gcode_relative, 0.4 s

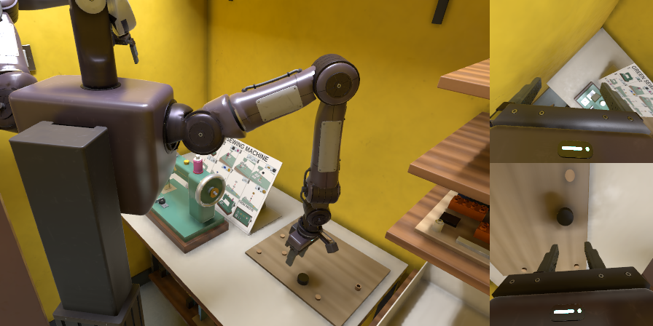R 151 -491 93, 12 14 -98, -76 65 0, 48. L 601 213 554, 39 -1 -92, -1 -100 0, 110. Base. Camera -601 -372 822, 87 7 -48, 11 -99 6

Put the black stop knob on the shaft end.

T1 G91 G1 X-13.0 Y-30.2 Z-36.2 A-6.8 B6.0 C-0.6 S47.5
T2 G91 G1 X0.1 Y-0.4 Z0.1
